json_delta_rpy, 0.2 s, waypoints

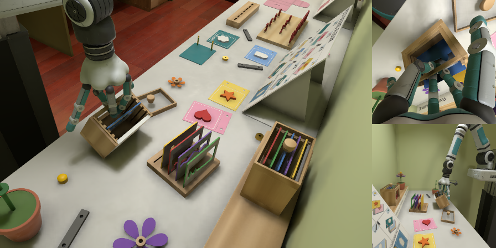R 423 152 112, 12 4 -99, 97 21 13, 0, tips 0 -6 145, 99 -32 140, 7 3 146, -5 3 149, -102 -33 138. Camera 879 -114 593, -46 54 -70, 69 71 10

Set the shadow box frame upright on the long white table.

{"arm": {"position": {"x": -17.7, "y": -4.0, "z": -4.4}, "rotation": {"roll": 1.0, "pitch": -1.1, "yaw": 0.2}, "grip": 0.01, "thumb": {"thumb_x": 0.0, "thumb_y": 14.5, "thumb_z": -8.4}, "index": {"index_x": -5.4, "index_y": 2.0, "index_z": 3.0}, "middle": {"middle_x": -10.1, "middle_y": -9.4, "middle_z": -8.2}, "ring": {"ring_x": 11.8, "ring_y": -11.9, "ring_z": -10.1}, "little": {"little_x": 1.0, "little_y": 0.4, "little_z": 0.6}}}
